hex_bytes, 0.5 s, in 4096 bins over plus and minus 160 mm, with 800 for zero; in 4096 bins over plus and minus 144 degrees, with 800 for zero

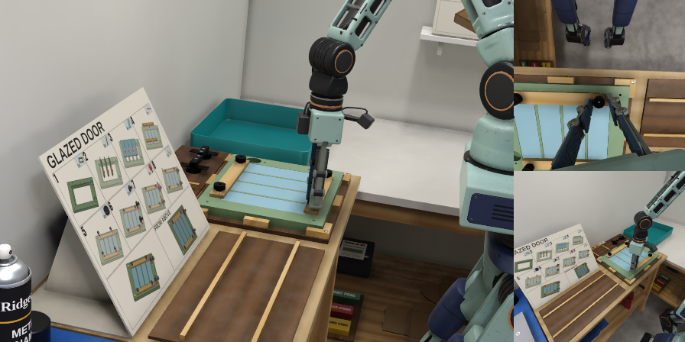R 174 629 1561, 0 100 0, 7 0 -100, 34. Base. Camera 1534, 3 35 93, 100 -9 0

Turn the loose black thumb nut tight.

8037F77FE8048007F7DF0800800800
